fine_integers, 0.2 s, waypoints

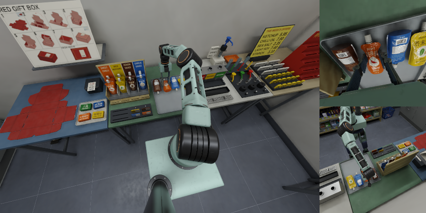R 626 -67 32, -27 -1 -96, 4 -100 0, 40. Base. Camera -15 121 760, 49 -10 -87, -20 -98 0
62566,-6698,3226,31037,671,-4285,3988,0,0,0

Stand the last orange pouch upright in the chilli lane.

62313,-6766,3976,31257,679,-2866,3602,-12,12,0
